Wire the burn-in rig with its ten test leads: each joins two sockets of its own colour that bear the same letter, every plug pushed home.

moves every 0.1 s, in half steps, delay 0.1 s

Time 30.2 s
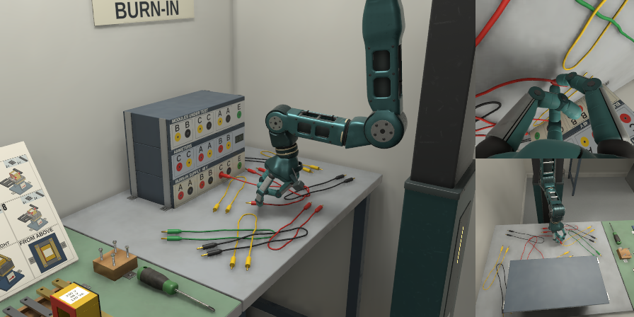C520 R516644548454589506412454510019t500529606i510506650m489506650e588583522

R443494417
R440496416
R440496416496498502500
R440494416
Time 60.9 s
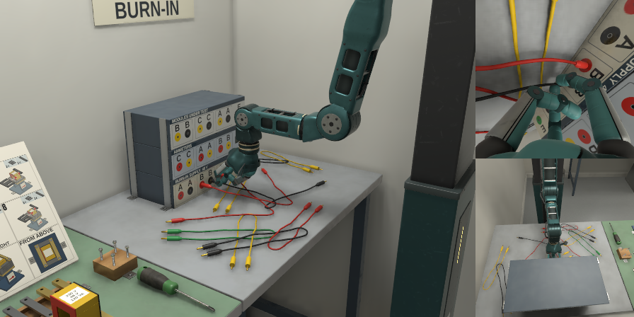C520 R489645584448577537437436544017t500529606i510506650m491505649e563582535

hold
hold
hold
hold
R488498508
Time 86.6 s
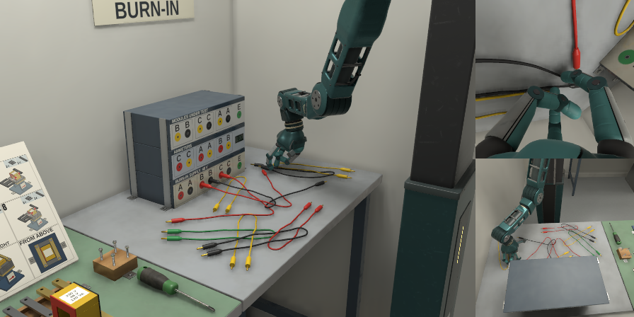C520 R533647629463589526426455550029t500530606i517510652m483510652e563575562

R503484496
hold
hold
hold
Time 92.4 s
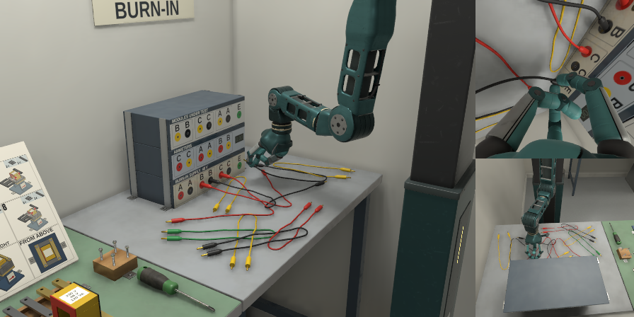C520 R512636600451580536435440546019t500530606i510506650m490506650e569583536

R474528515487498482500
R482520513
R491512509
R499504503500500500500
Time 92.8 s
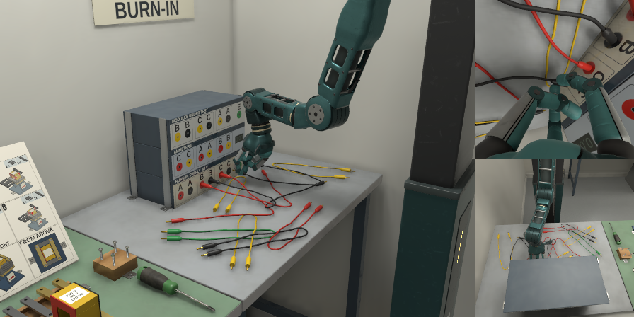C520 R505643602463589527427454551019t500529606i510506650m490506650e558579547

hold
R499498498
hold
R495500503497500499500
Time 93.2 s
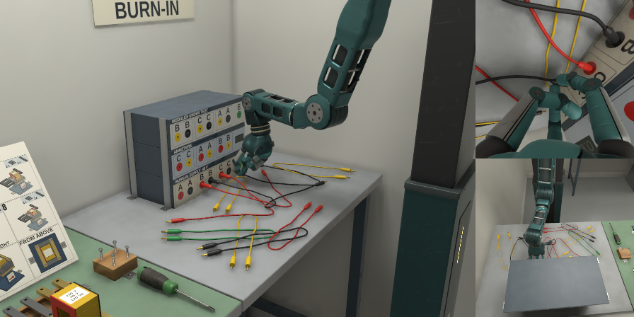C520 R505643603463589527427454551019t500530606i510506650m490506650e557579547

R490500507496500496500
R490498507
R493500504
R495500503
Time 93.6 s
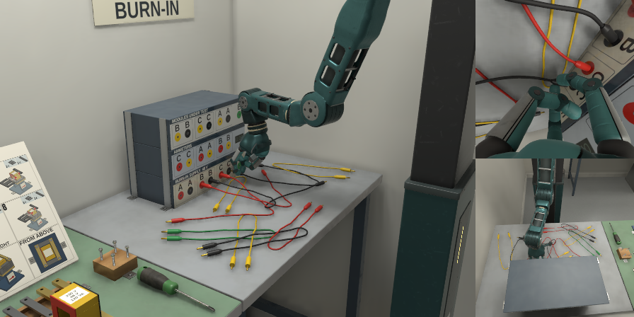C520 R503643604465590525426457552019t500530606i510506650m490506650e555578550

R496500502
R496500502
hold
R497498504
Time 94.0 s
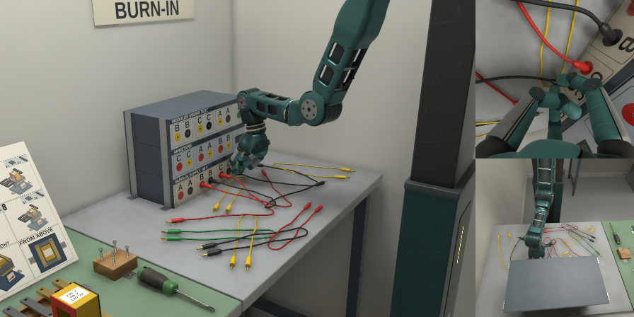C520 R502643604465590525426457552019t500529606i510506650m490506650e554577551

hold
hold
hold
hold
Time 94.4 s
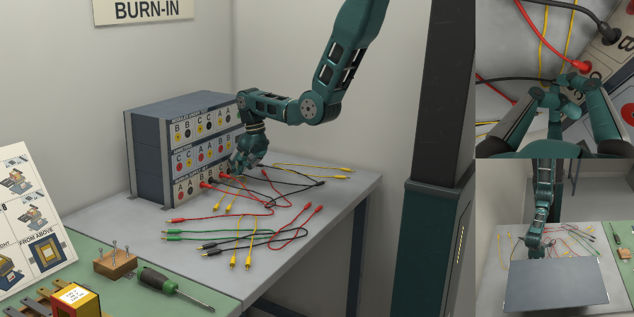C520 R502643604465590525426457552019t500530606i510506650m490506650e554577551

hold
R495500503
R490500507
R488500508
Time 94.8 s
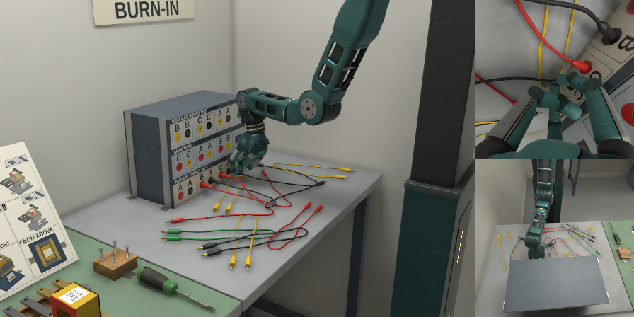C520 R502643605465590525426457552019t500529606i511506650m490506650e553577551

R488498508
hold
hold
hold
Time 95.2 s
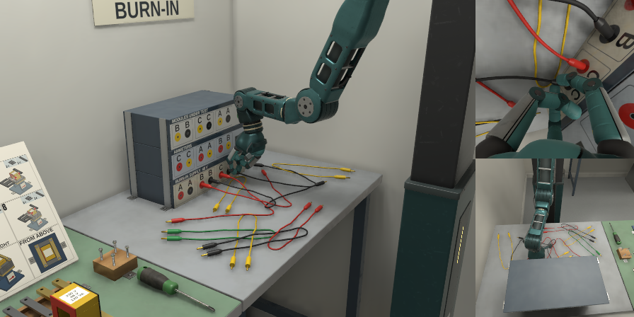C520 R500643606465590525426457552019t500530606i511506650m490506650e552576552

R496500502
hold
hold
hold
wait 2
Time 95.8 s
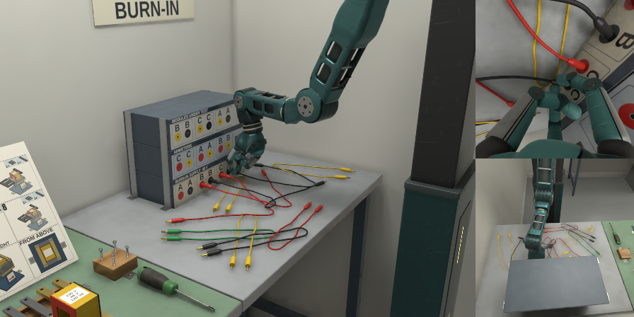C520 R500643606465590525426457552019t500529606i511506650m490506650e552576553

Ri500500497m500500497
Ri511506498m489506498
hold
Ri513507500m487507500
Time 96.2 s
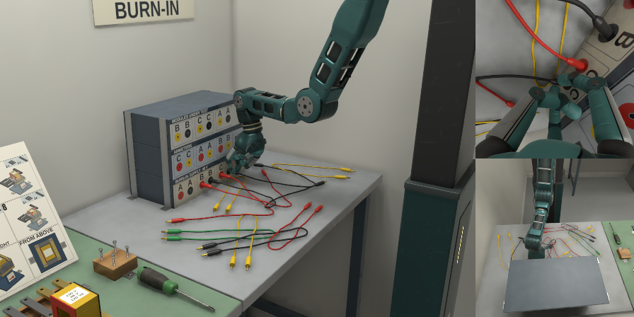C520 R500643606465590525426457552026t500530606i515509648m485508648e552576553

Ri503502503m497502503
R503500501i498499504m502499504
Ri495497503m505497503
hold
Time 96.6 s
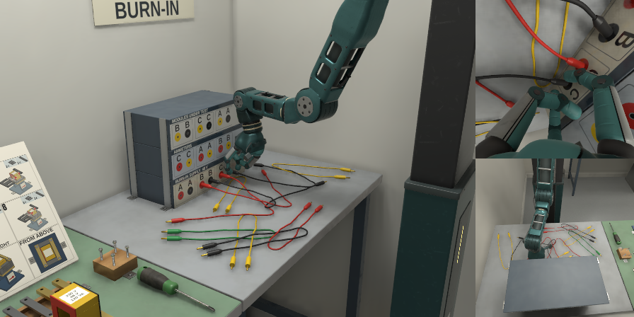C520 R500643606465590525426457552035t500530606i521512652m480512652e552576553

hold
hold
R504504496508500512500
R510508493516500523500
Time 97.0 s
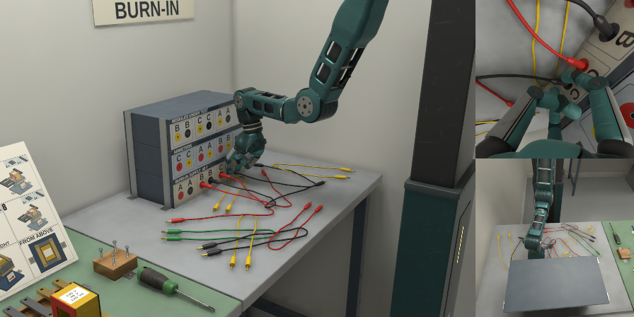C520 R500643606464590526427455551030t500530606i518510652m483510652e552576553

R515510490518500527500
R513508491518498527500
R508506494513498516500
hold
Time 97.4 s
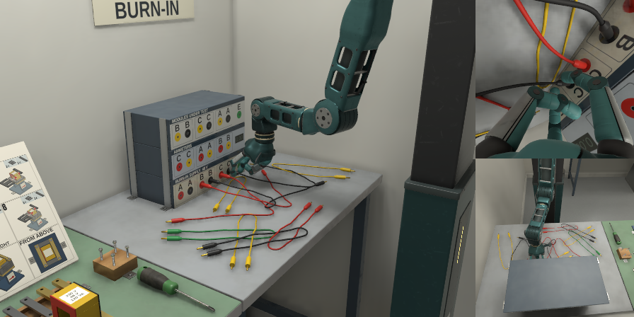C520 R502645604448577536436437544030t500529606i518510652m483510652e562581543

hold
hold
R500500500i491495501m509495501
Ri479488488m521488488
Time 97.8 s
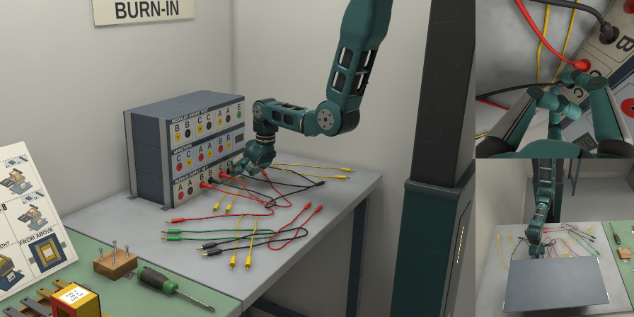C520 R502645605447577536437436543029t500530606i517510652m483510652e563582541

Ri478487486m522487486
Ri478488484m521488484
Ri479488484m521488484
hold
